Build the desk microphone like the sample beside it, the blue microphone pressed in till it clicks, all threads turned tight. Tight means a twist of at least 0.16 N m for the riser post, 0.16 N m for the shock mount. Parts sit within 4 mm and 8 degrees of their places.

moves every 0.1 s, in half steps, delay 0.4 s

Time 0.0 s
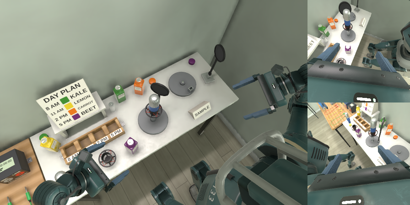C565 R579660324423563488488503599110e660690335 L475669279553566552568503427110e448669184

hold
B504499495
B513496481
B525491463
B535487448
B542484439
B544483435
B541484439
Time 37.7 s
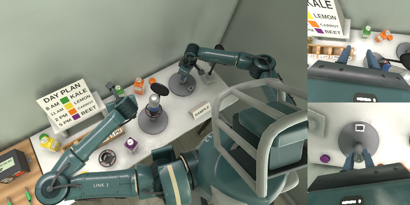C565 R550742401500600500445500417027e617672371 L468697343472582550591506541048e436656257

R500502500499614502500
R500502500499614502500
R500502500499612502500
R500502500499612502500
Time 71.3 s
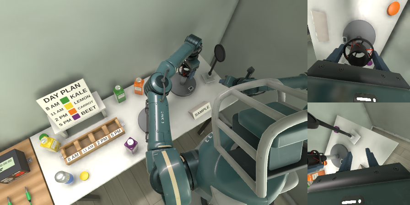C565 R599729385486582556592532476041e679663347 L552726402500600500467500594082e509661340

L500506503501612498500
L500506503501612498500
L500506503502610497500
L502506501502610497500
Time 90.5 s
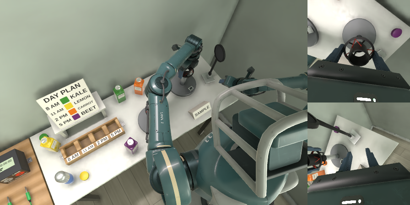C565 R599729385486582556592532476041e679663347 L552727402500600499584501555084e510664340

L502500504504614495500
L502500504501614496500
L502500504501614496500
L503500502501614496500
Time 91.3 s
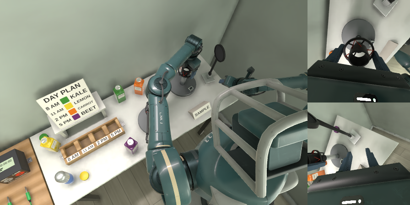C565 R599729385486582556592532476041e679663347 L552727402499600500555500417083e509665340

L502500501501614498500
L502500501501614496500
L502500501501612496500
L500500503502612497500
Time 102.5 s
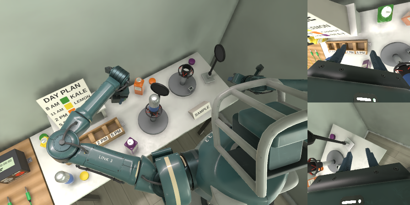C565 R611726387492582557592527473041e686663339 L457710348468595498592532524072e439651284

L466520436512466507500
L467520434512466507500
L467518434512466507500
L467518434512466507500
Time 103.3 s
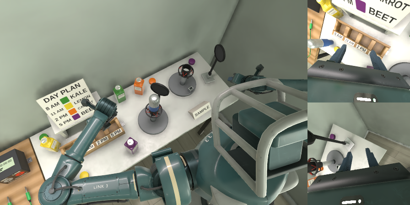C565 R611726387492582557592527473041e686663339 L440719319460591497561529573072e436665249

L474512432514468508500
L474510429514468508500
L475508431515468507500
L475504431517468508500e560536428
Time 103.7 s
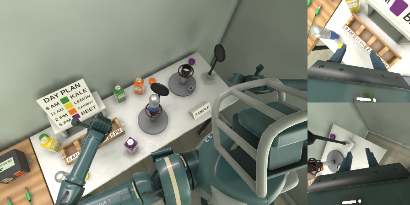C565 R611726387492582557592527473041e686663339 L435722306456590497543524587072e440671235

L475502431517468508500e565534431
L475498433517470508500e566530440
L476498439515472507500e559512449
L481496453511478506500e541496463
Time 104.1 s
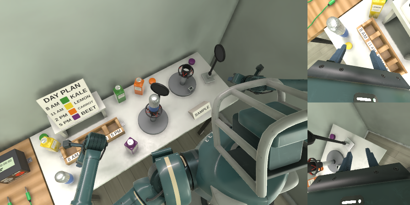C565 R611726387492582557592527473041e686663339 L429724291452588497519514597072e450679219

L486496469506486505500e523488480
L493498487503494502500
hold
hold
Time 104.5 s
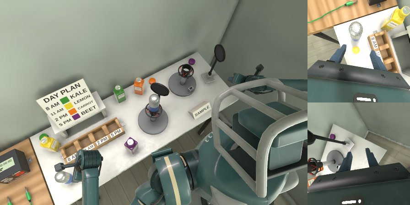C565 R611726387492582557592527473041e686663339 L423723276448585496496502600072e466684204

hold
hold
hold
hold
hold
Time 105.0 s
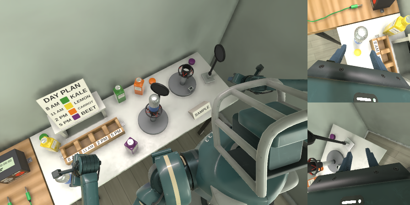C565 R611726387492582557592527473041e686663339 L422723274447585496493500600072e468683202

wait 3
L493506500
L484514498
L470524497
L460532497500498500500
L454540498
L452542496
L456542494500500503500e493508510
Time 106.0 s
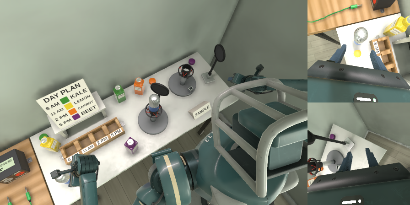C565 R611726387492582557592527473041e686663339 L419726274448585496493500600072e467683203

L462542494
L471538495
L477534497
L486524499
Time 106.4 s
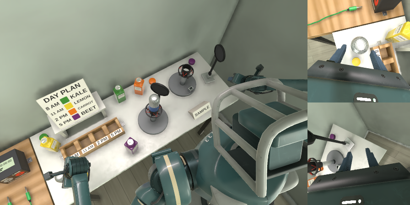C565 R611726387492582557592527473041e686663339 L410733273448585496492500600072e465683204

L491516498
L496508499
hold
hold
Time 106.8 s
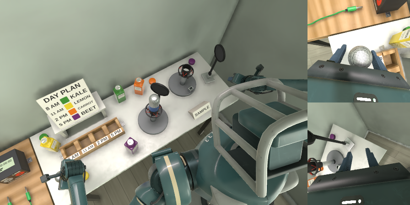C565 R611726387492582557592527473041e686663339 L403741273447585496492500600072e463684206

hold
L500500500500498500460
L500500500500498500460
L500500500500500500460
L500500500500500500460
L500500500500500500460
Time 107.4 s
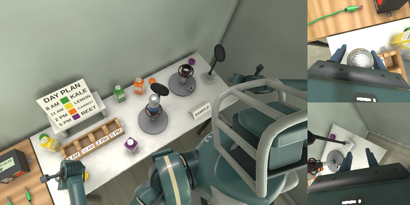C565 R611726387492582557592527473041e686663339 L403743273447585496492500600072e463684206

L500500500500500500490
L502494501500502500490
L503484502498502499490
L510466513500506497500
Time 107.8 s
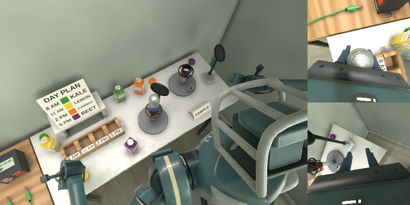C565 R611726387492582557592527473041e686663339 L403743273447585496492500600048e463684206

L523448530498512496500e495498504
L536440545498518493500
L548440562496524492500
L555444570494526491500
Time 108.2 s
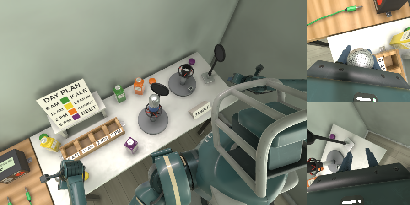C565 R611726387493582557592527473041e686663339 L403741273448585496493501600047e463683206

L557450577496528489500e458488541
L559454578497528490500e458488546
L558454579497528490500e454484553
L559456581496528492500e451476564
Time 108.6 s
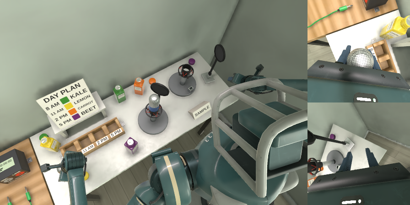C565 R611726387493582557592527473041e686663339 L410730282451587501505502600047e460682209

L558458582498528493500e453470568
L558462582500528493500e459470570
L558464582500528493500
L557464584499528494500
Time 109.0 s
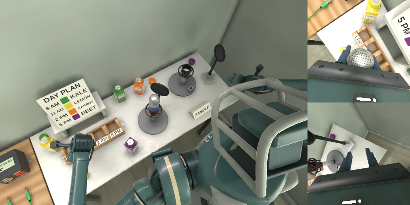C565 R611726387493582557592527473041e686663339 L423720298458590507526505596047e450678219

L558466585499530494500
L558468585500530493500
L558468585502528494500
L560470586502528494500
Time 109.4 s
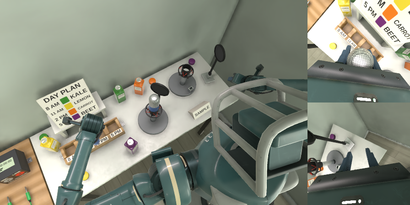C565 R611726387493582557592527473041e686663339 L438711318465593515548504587047e439669239

L560474586502528497500
L558476585502528497500e504460581
L560476586504530495500e512456583
L563478586505530496500
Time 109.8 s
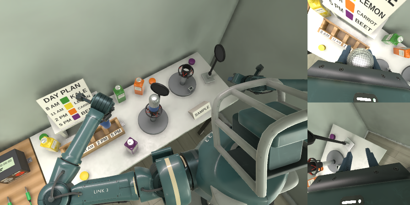C565 R611726387493582557592527473041e686663339 L449705334472594520564503576047e436662253

L565482583506528499500
L566486581506528499500
L570488579506528499500
L576490576507528498500
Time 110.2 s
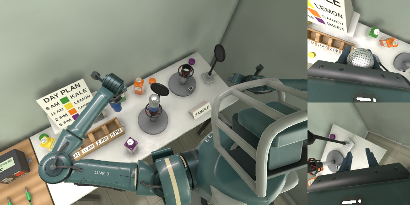C565 R611726387493582557592527473041e686663339 L462700353480594526579500561047e437653272

L579492571507528498500
L584496564506530499500e539488568
L589498558507530500500e541486562
L592498548509528502500
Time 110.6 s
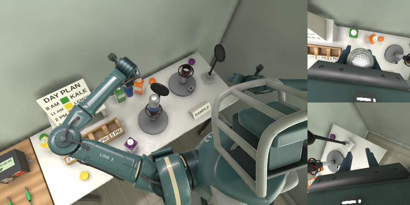C565 R611726387493582557592527473041e686663339 L478697370487593533591498542047e442648289

L596498539509528502500
L601500529510528500500
L604498522510528500500
L606496513509526502500
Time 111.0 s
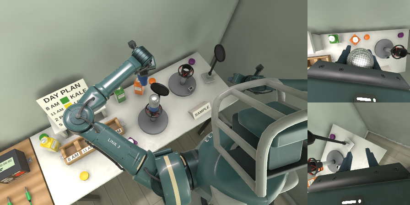C565 R611726387493582557592527473041e686663339 L496697385496592539598496521047e450645304

L607494509509526502500e551490542
L604492506509526502500e550486536
L600488504510526503500
L583488500509522502500
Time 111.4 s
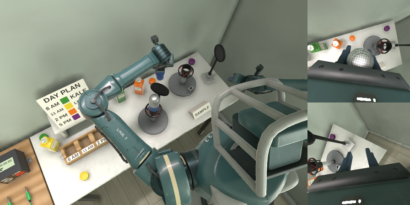C565 R611726387493582557592527473041e686663339 L518697391504589545600496500047e459645316

L557490501507516500500
L532494502504508501500
hold
hold
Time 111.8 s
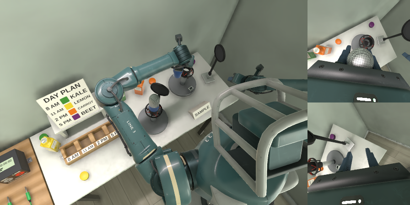C565 R611726387493582557592527473041e686663339 L543695392512586550598499478047e473643326

hold
hold
hold
hold
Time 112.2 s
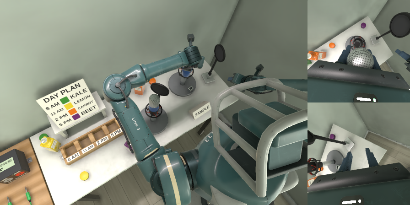C565 R611726387492582557592527473041e686663339 L550695393514585551596500473047e475643327

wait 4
L502500507
L505502516
L508504532
L510506543
L514508548
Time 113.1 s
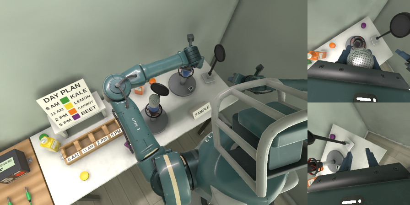C565 R611726387492582557592527473041e686663339 L549695393514585551596500473047e475643327

L513510545
L510514536
L506518522
L501524511
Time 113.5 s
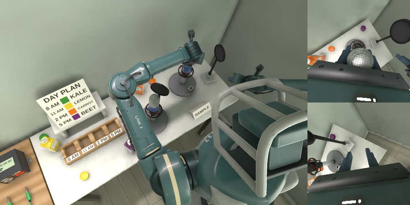C565 R611726387493582557592527473041e686663339 L551696400514585551596500473047e479644330

L500524503
L500520500
L498514499
hold
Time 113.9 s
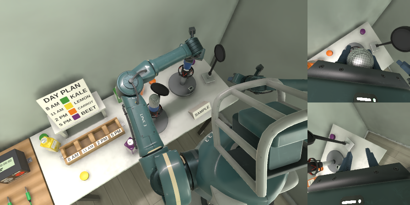C565 R611726387492582557592527473041e686663339 L553700407514585551596500473047e485648333

hold
hold
L500506500
L500516500
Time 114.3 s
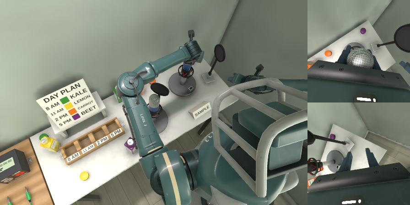C565 R611726387492582557592527473041e686663339 L553704407514585551596500473047e485650334

L500528500
L498534499
L498532499
L497528500
L497532500
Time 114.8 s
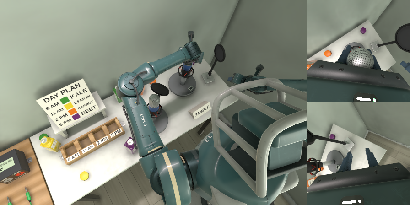C565 R611726387492582557592527473041e686663339 L553706407514585551596500473047e485651334

L497542500
L497548500
L496552499
L496554499
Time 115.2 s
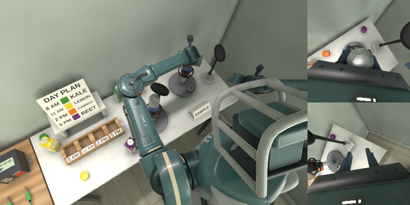C565 R611726387492582557592528473041e686663339 L554710407515584551596500473047e484654334

hold
hold
hold
L494538498e503508502
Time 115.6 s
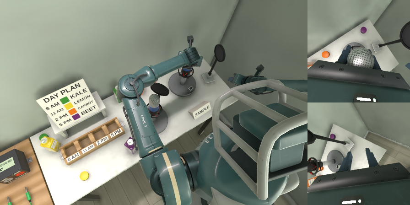C565 R611726386492582557592528473041e686663339 L554711407515583553596500473047e484655334

L494524498e506498502
L494508501
L494496501
L494492501
hold
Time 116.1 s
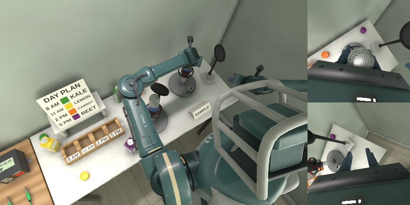C565 R611726386492582557592528473041e686663339 L554711407515583553596500473047e484654334

hold
L494492501500500500521
hold
hold
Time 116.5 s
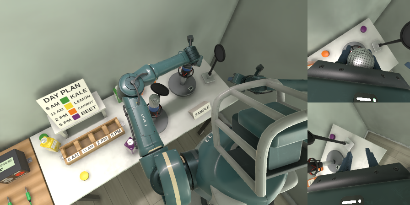C565 R611726387492582557592527473041e686663339 L554711407515585551596500473047e485653334

L501502498499500502500
hold
hold
R498494503498498499490e494490505 L498496496
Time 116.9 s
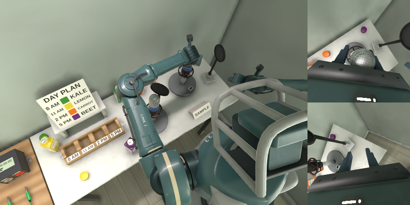C565 R611726387492582557592527473041e686663339 L553710407515584551596500473061e484653334

R492484507495494496500 L498486493
R483468512490490493500 L495470486
R473450515484484488500 L494456475
R466434514479478484500 L491440466
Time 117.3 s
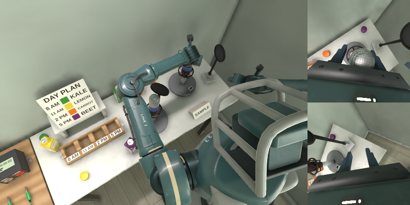C565 R611726387493582557592527473039e686663339 L553710407514585551596500473068e485653334

R464424510477476485500 L490428457
R466420509477476487500e460448530 L486426446
R467420510477474487500 L483430434501500498500
R468422516476474489500 L480444421
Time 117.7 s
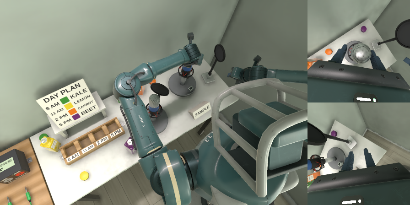C565 R606718390494587549596518480031e683658343 L552702403514585551596500473068e482649332

R469426524476474489500 L477468412502502497500
R471434538477472490500 L479492403502502497500
R473446552476472492500 L479510399502500497500
R477464560475474493500 L484518399503500500500e459494458
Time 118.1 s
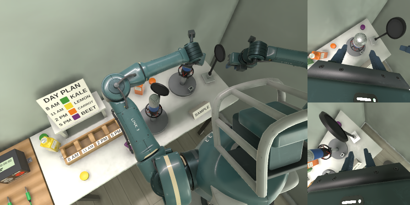C565 R598699393496596529600505498031e672646351 L548686388515584552596500473068e472638324

R479484567476474495500 L487522402501500498500e466494462
R484496561482478497500 L490518417
R489502544490486497500 L492512441
R495502526494492498500 L496506466
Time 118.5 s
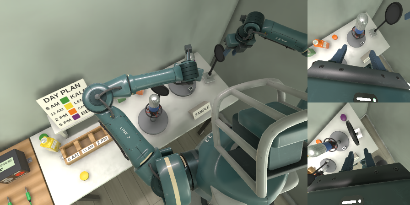C565 R593687401498599513599500516031e662641356 L544686369517582554596499472068e464637316

R499500512 L500502487
hold
hold
hold
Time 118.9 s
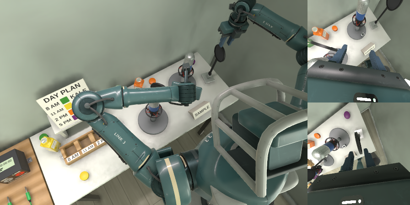C565 R589686413500600499595500530031e646641364 L541689353517582555596498472068e457636309

hold
hold
R502502501
hold
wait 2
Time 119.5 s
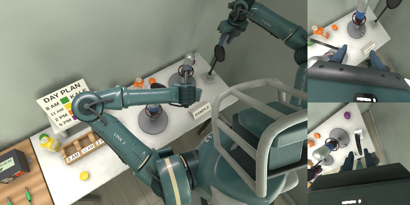C565 R589686413500600500595500530031e646641364 L541689353517582555596498472068e457636309

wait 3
R500510500500498500500
R500520500500496500500
R500534500500496500500
R500544500500496500500
R501546498
R500542500
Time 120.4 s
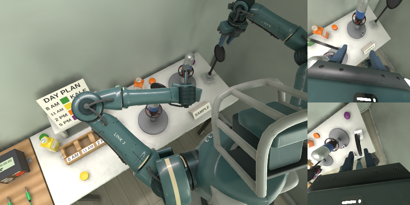C565 R590689413500600500595500531031e646642364 L541689353517582554596498472068e457636309

R500530500
R500520500
R500510500
hold
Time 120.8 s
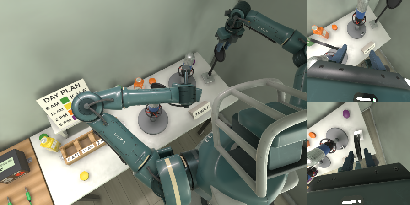C565 R590697413500600500594500533031e647645365 L541689353517582554596498472068e457636309

hold
hold
R500498500500500500494
hold
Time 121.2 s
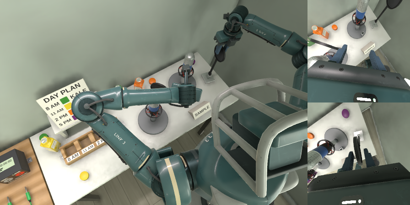C565 R590701413500600500594500533031e648647365 L541689353517582554596498472068e457636309

R500500500500500500494
R500500500500500500494
R500500500500500500494
R500500500500500500494
R500500500500500500494
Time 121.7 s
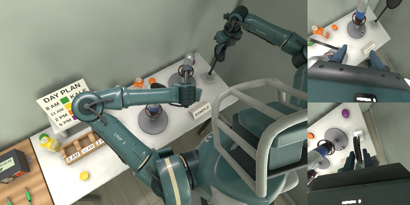C565 R590701413500600500594500533022e648647365 L541689353517582554596498472068e457636309

R500500500500500500496
R500500500500500500497
R500500500500500500497
hold
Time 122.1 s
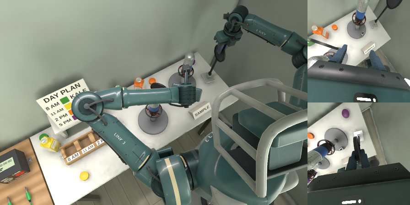C565 R590701413500600500594500533010e648647365 L541689353517582554596498472068e457636309

hold
R500494500e500490497
R500484500
R498470499
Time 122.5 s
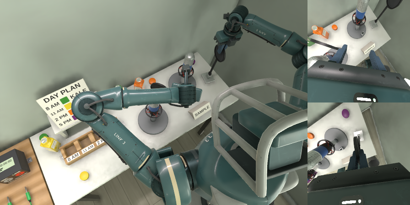C565 R590701413500600500594500533007e648647365 L541689353517582554596498472068e457636309

R498454499500502500500
R495448494500508500500
R489456484500516500500
R483470477500524500500
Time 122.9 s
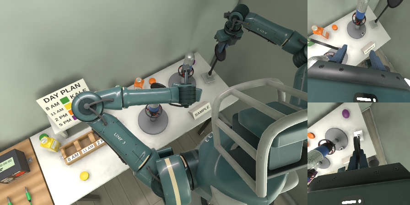C565 R590697413500600500594500533007e647645365 L541689353517582554596498472068e457636309

R477482470500532500500
R476488466500536500500
R477492465500536500500
R477494465499536502500
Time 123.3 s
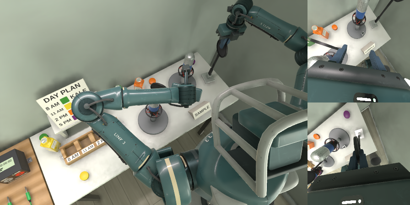C565 R588689411500600500597500525007e646642364 L541689353517582554596498472068e457636309

R475492463499536502500
R474492465500536500500
R474494465498536499500
R473498467497536500500
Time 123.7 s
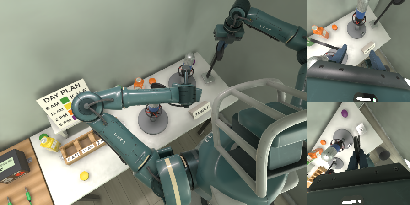C565 R582686403500600500600500496007e646639363 L541689353517582554596498472068e457636309

R472500468499536502500e488482496
R470502467500536500500
R470504467500536500500
R470506470500534500500
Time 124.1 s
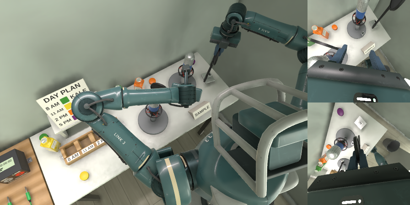C565 R578685396500600500596500472007e645637362 L541689353517582554596498472068e457636309

R468508473500536500500
R468510473497536500500
R471510473497534500500
R477506477500528500500
